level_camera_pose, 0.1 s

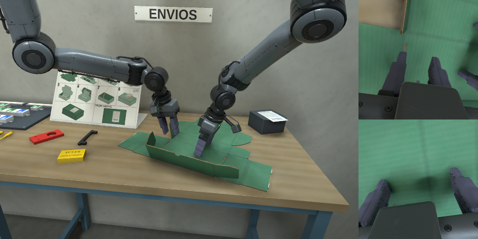R 103 417 749, -23 97 11, 44 0 90, 94. L -20 371 785, 24 96 11, 89 -18 -43, 36. Base. Camera 435, 1 38 92, 100 -3 0
R526604437477597511544500590094 L495593446524596511589482457036 B500500500

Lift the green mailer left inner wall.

R525607437477597511543500590094 L486594449523597510589484457036
